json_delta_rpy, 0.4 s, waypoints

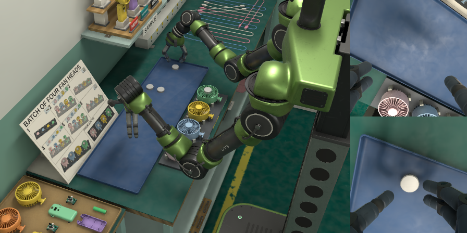R 641 -488 59, 0 1 -100, -91 -42 0, 41, tips 0 -30 146, 12 28 147, -12 28 147. L 581 103 167, 0 0 -100, 42 -91 -1, 103, tips 0 61 146, 12 -59 146, -12 -59 147. Base. Camera -18 1197 1348, 27 -68 -68, -93 -37 0

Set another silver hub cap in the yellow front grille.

{"right": {"position": {"x": -0.1, "y": 0.6, "z": -40.8}, "rotation": {"roll": -0.2, "pitch": 0.4, "yaw": 0.0}, "thumb": {"thumb_x": 0.0, "thumb_y": 0.8, "thumb_z": 0.0}, "index": {"index_x": 0.0, "index_y": -0.7, "index_z": 0.3}, "middle": {"middle_x": 0.0, "middle_y": 0.1, "middle_z": -0.1}}, "left": {"position": {"x": 0.3, "y": -0.2, "z": -0.2}, "rotation": {"roll": 0.0, "pitch": 0.0, "yaw": -0.1}, "thumb": {"thumb_x": 0.0, "thumb_y": -0.1, "thumb_z": 0.1}, "index": {"index_x": 0.0, "index_y": 0.3, "index_z": 0.0}, "middle": {"middle_x": 0.0, "middle_y": -0.1, "middle_z": -0.4}}, "base": {"forward": 0.0, "left": -0.1, "turn_left": 0.0}}
